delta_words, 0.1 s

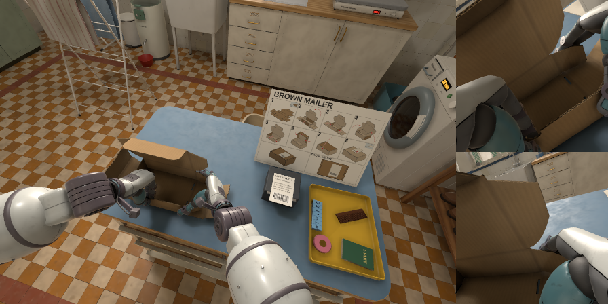R -100 690 353, -73 65 20, 32 7 94, 119, tips 21 -25 145, 30 141 147, 6 137 151. L -240 673 314, -1 100 -3, -28 -4 -96, 0, tips 20 -49 153, 27 -67 154, 5 -67 154. Base. Camera 730, 4 79 61, 100 -5 0

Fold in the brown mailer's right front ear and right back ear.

R left 1 tipaway 0t501501500i500500500m500499500 L down 2 tipaway 0t504477491i502518492m501507496 B500500500
